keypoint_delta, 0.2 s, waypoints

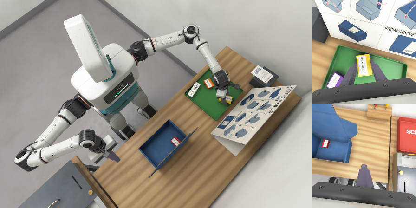R -284 1014 87, 24 94 -24, -72 1 -69, 0. L 353 1190 471, 32 94 -12, -35 0 -94, 49. Base. Camera 1212, -8 93 35, 100 8 0

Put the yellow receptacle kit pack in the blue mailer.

L500500500503500510496500491 B500500500
